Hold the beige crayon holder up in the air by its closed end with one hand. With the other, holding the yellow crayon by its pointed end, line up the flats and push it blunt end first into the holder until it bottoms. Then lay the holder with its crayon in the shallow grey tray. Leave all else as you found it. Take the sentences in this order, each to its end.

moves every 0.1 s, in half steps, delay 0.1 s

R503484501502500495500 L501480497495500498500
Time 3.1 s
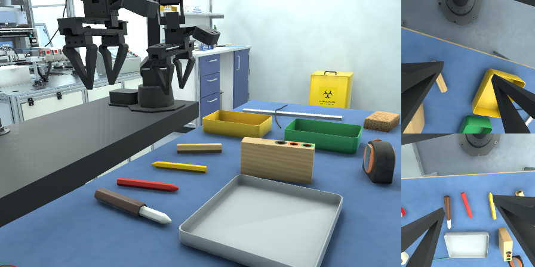C517 R455525405498600499539502592066 L483538458499600502540498592066

L506480495495510498500
L513482491495524498500
L522486482495548498500
L532490474494572497497
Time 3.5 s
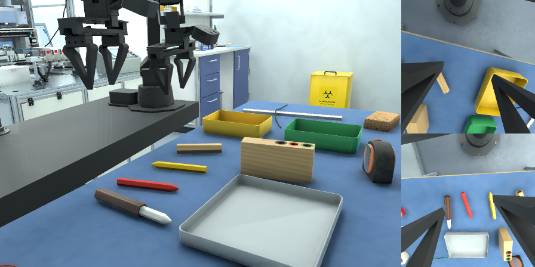C517 R455525405498600499539502592066 L483538457500600502551499586066

L538494469494592497500
L541494465494604497500
L541494463495610496500
L543494462495612496497
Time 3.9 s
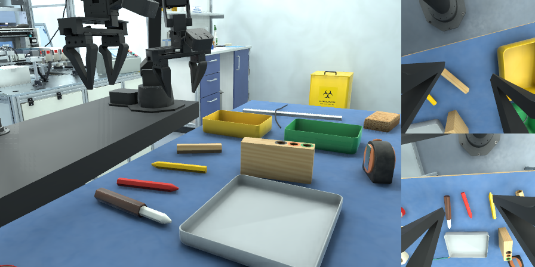C517 R455525405498600499539502592066 L488540454501600501586499550063

L543494462495612498500
L540494461495612498500
L539494462495612498500
L537496463495612498497
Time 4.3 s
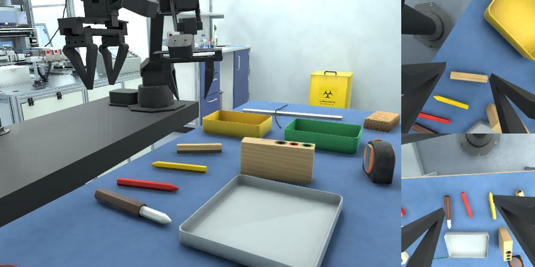C517 R455525405498600499539502592066 L494542448501600500597499478060

L537498463495612498500
L539500462495612498500
L539504462495610498500
L538510464495608498500
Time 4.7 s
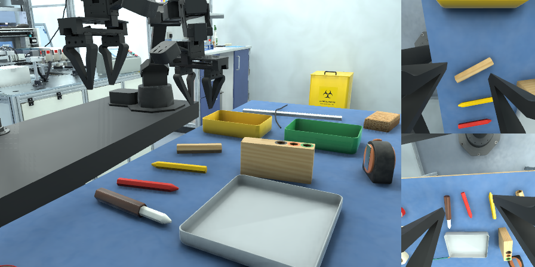C517 R455525405498600499539502592066 L499546442501600500563499422057

L534518466495600498500
L533528467495588498500
L528528472495568498500
L523522479495548498500
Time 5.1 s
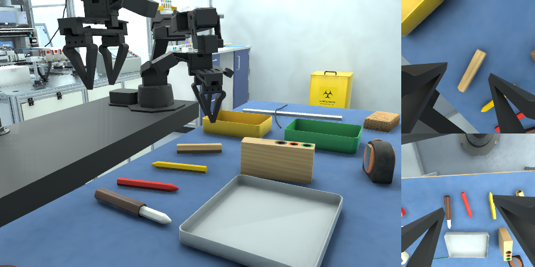C517 R455525405498600499539502592066 L503553438500600500514500401057

L515506485494530497500
hold
L509484491
hold
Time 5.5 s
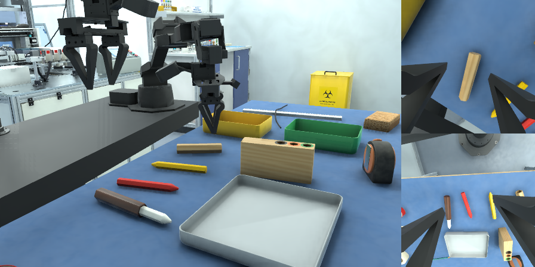C517 R455525405498600499539502592066 L505556436500600499501499400057

L505484497497502499497
L506478495493500499500
L506470490488496499494
L508478485484492499500
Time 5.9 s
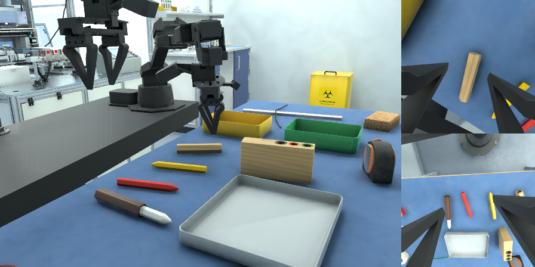C517 R455525405498600499539502592066 L505557436500600499500499400048

L507492483484490499494
L509504482485492501500
L509518486489494501500
L507520492
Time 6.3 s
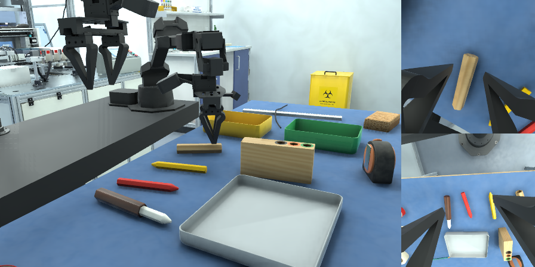C517 R455525405498600499539502592066 L505563434498600495504495400042

L507518496
L506508499
L505492497496498500497
hold
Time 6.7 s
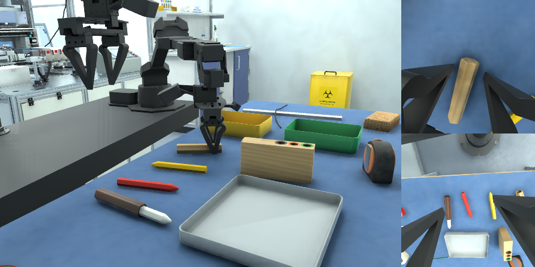C517 R455525405498600499539502592066 L505568434498600494504495400039

hold
hold
hold
L507478496495498498494
L507478496495498498461
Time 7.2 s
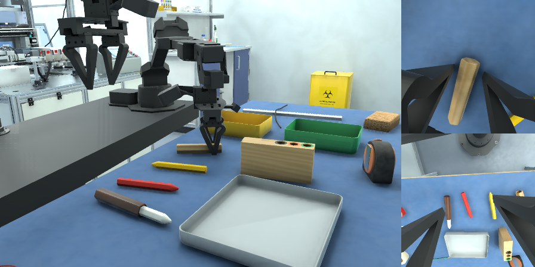C517 R455525405498600499539502592066 L505568434498600494505495400033

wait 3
L507472496
L509450500493496499500
L508420503487492498500
L505388509478480496500
R504484503 L500358513462468493500
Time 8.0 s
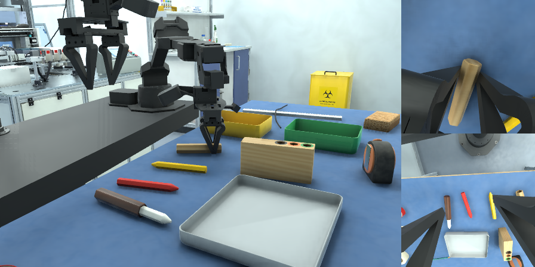C517 R455525405498600499539502592066 L504567435497600495507495400022

R513492504 L489360526448454487500
R526500507503498494496 L477382543438442481500
R545516513503496494500 L469406557432434474500
R561530518503492494500 L462426565432432465500
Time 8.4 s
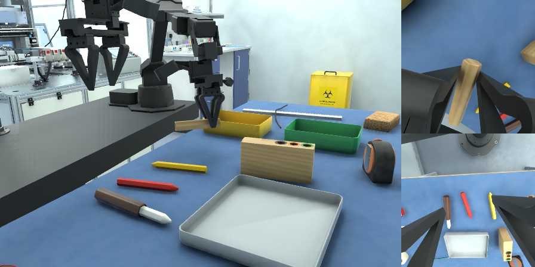C517 R456527405499600499539502592062 L504552440509596472533471410022

R573542523503492494497 L460438566435434462500
R576550526503492494500 L464446566442440458500
R576552528503492494497 L471448565451446453500
R578556529503490494500 L476456562461450451500
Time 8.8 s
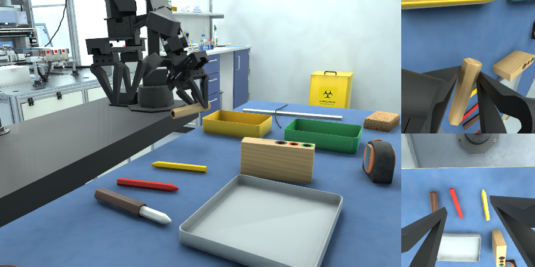C517 R466536409499600499535501594056 L498547452542579456558439445022

R582564527505490493500 L480462558468452447500
R577566523505492493500 L484466547474458450500
R565562516503494494500 L489464535480466458500
R548548511503496494500 L494472523487478471500
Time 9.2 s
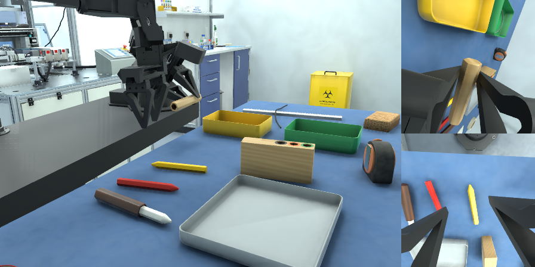C517 R477549413500600500530500596056 L495544461572558462552419474022

R534532509
R523512506
R518498504
hold
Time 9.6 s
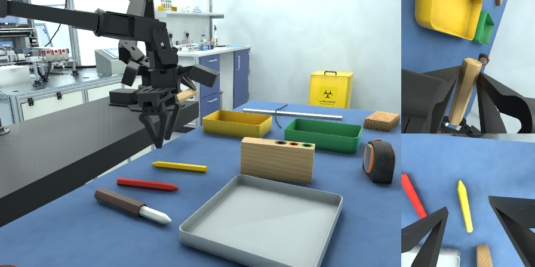C517 R480557415500600500528500596056 L494543464579550466546413480022

hold
R511482499502500495496
R507490496503504496500
R502502490504510498489
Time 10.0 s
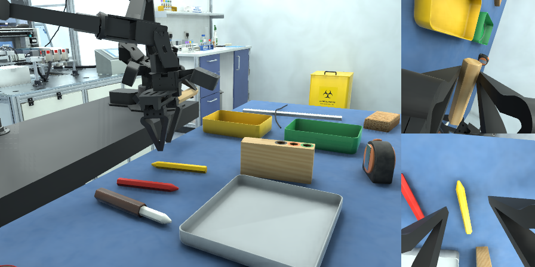C517 R481558415500600500528500596052 L494543464579550466546413480022

R497518486503516501500
R497530481504522503493
R501530484505518502500
R503528489504514500500
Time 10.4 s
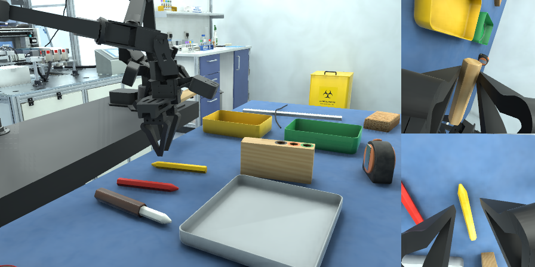C517 R480562413498600501535500594034 L494543464579550466546413480022

R505524493
R505514497
R504504500
R504498500501502497497
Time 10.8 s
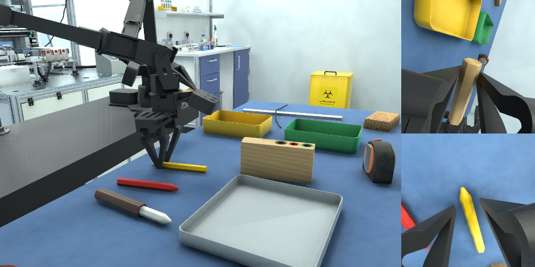C517 R480567412497600502539499592034 L494543464579550466546413480022

hold
hold
hold
hold
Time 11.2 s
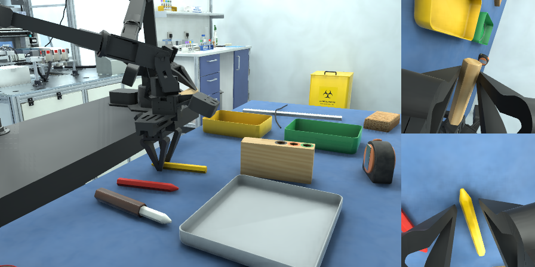C517 R480568412497600502539499592031 L494543464579550466546413480022

R504492500501502497494 L498488496
R504494500501502497469 L498486496
hold
hold
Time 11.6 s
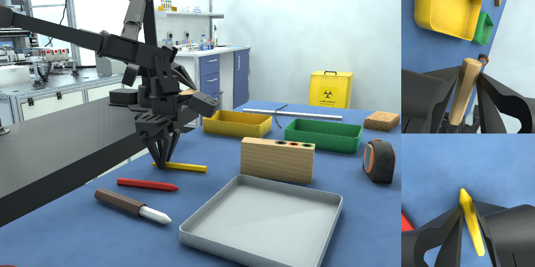C517 R480568412498600502539499592014 L495543464580550466546413480022

L498486496
R505488497
R513462495502498495500
R520430494503492492500
R518396491503480489500
R508374485502464487500
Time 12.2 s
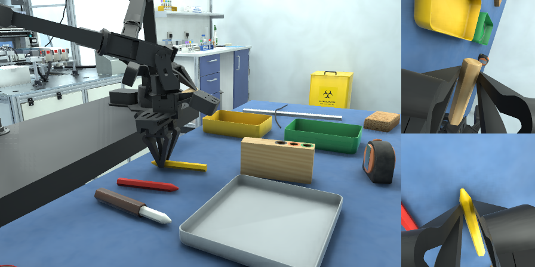C517 R480565412496600502535500594013 L494543464580550466546413480022

R487374471502438487500
R468388456502414487500 L497484495
R453410445501400488500 L493484481
R449424436499394489500 L487482466495502498500
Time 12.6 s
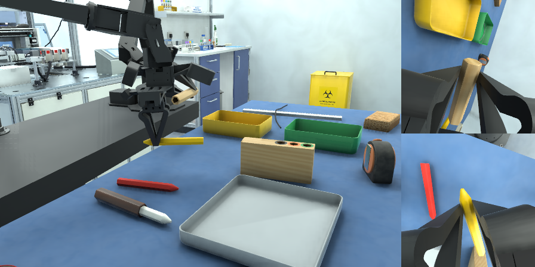C517 R475552406498600501491499600013 L495543464580550466546413479022

R449434436501394488500 L477480442
R447440437501392488500 L469480424
R448446444502394487500 L464482410496502500500
R454448454502400487500 L462482405
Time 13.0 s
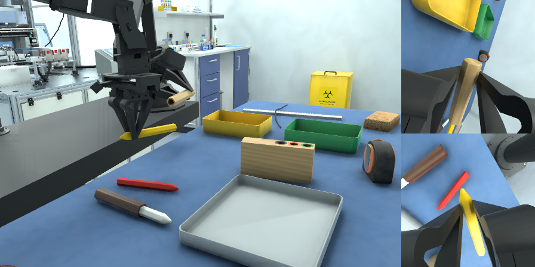C517 R466547397500600500434500575013 L491542455580550465545413479022

R467448481505416488500 L464482410494502501500
R484448508505436488500 L467482420494502501500
R500464525503462494500 L474482437
R505480531 L481482451
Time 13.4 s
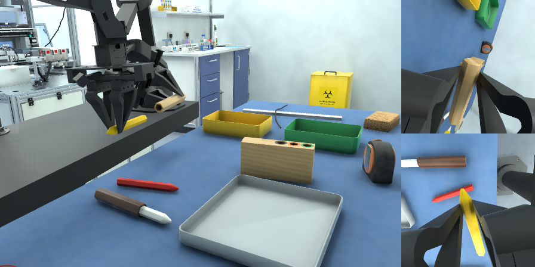C517 R462543395502600502410501543013 L487543443579550465546413479022

R509486529503492496500
L492480480
hold
hold
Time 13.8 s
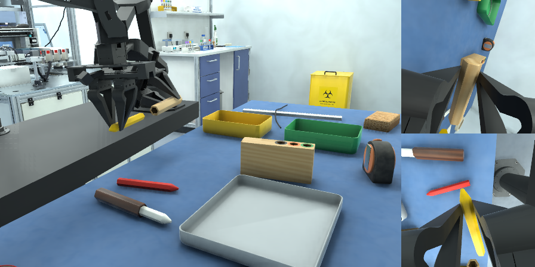C517 R462543397501600502408500540013 L486543440579550465546414479022

R506480503505506493500
R505476502509514491500
R508474503512522489500
R512474505514526488500
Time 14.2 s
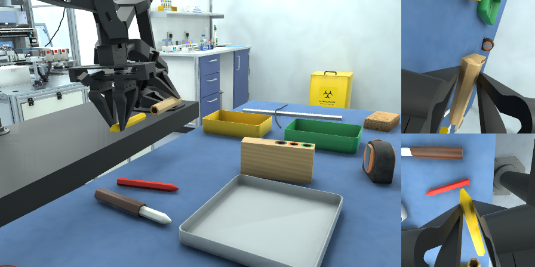C517 R462544398502600504411500545013 L486543440579550465546414480022

R518476513512520489500
R520480521510512493500
R516480521
hold
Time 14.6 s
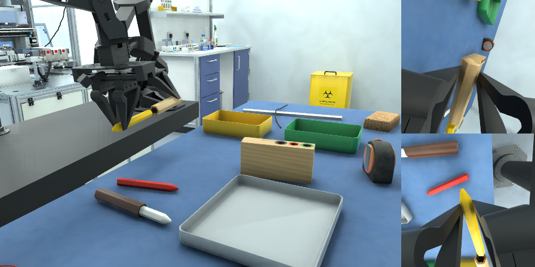C517 R464543400505600508415499552013 L486543440579550465546414480022

R509484513
hold
R508484507
R511484503503500496500
R513484500
R514482506
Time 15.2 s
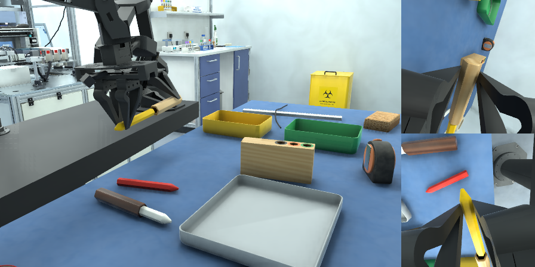C517 R465543401504600509415499552013 L486543440579550465546414480022

R517482516
R517480525502498495500 L494476492
R518480531 L492472493493502499500
R518478538 L489472492493504499500
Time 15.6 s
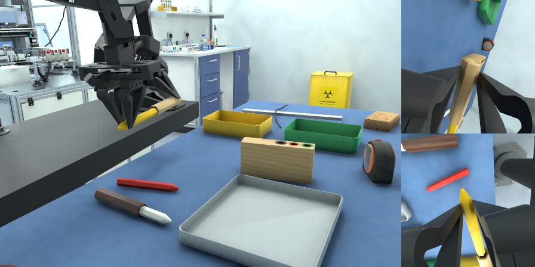C517 R466543402504600508415499552013 L486543440579550465546414479022

R518476547503496494500 L485470488491506500500
R513476547 L476470485
L471470484
R503476546507494492500
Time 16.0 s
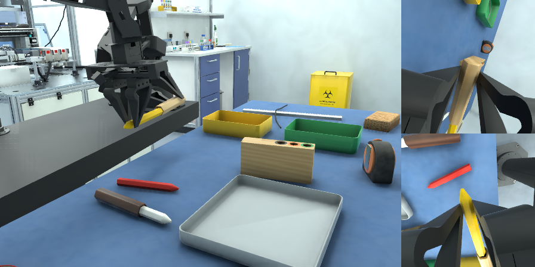C517 R468543402503600507415499553013 L488543441580550467546414480022

R501476545
R498476539
R489474513 L470466482
R476472485507496492500 L472464481
R471472475 L475462482
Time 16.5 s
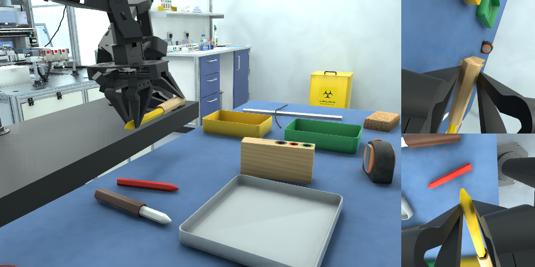C517 R467544402503600508415499552013 L487543440579550466546414480022

R476472472
R488476477
hold
hold
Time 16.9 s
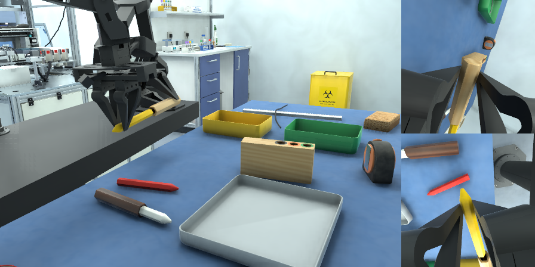C517 R464544398503600508415499552013 L485543439578551464546414479022

R502472499
R503472501
R504476512502502495500
R506480524498504496500
R511480530
R515484533
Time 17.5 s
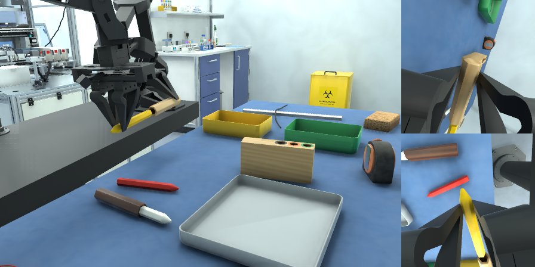C517 R464543399503600508416499554013 L485543439578551464546414479022

R516484530 L496466493
R518482529 L494470492493502499500
R519480535503500494500 L489470492493504499500
R519478540 L486470490
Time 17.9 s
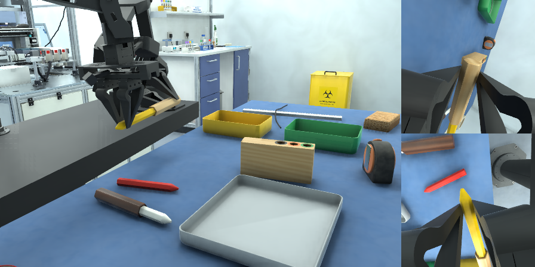C517 R465543403503600507416499554013 L485543439578551464546414479022

R517480532 L486470490493506499500
hold
hold
L488470490493504499500
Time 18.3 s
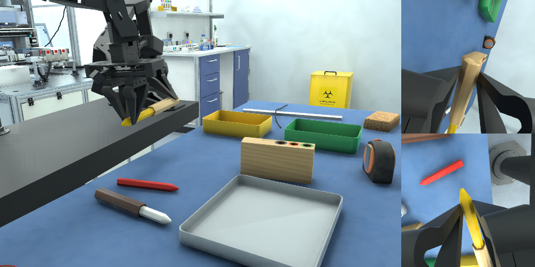C517 R466543406503600507416499554013 L484543439578551463546414479022

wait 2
R506480508 L495470494493502499500
R506478503502500495511 L500468496
hold
R505478502 L500468496493500499500
hold
